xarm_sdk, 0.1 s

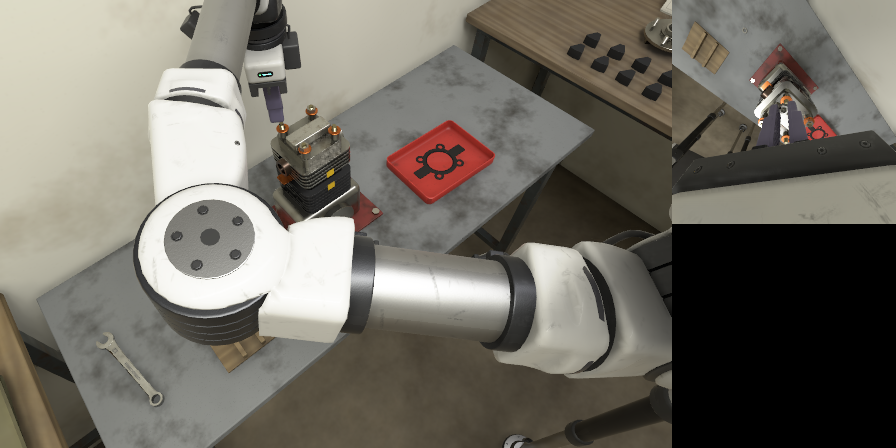R 763 51 1004, 1 0 -100, 85 -53 1, 12. Base. Camera 305 288 1458, 45 -32 -84, -63 -77 -4
arm.set_servo_cartesian([762.7, 51.3, 1004.1, 179.5, -0.4, 58.1])
arm.set_gripper_position(93)
base.move(0.0, 0.0, 0.0)

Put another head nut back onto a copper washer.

arm.set_servo_cartesian([763.7, 46.4, 988.1, 179.3, 0.0, 59.4])
arm.set_gripper_position(1)
base.move(-0.1, 0.2, 0.0)
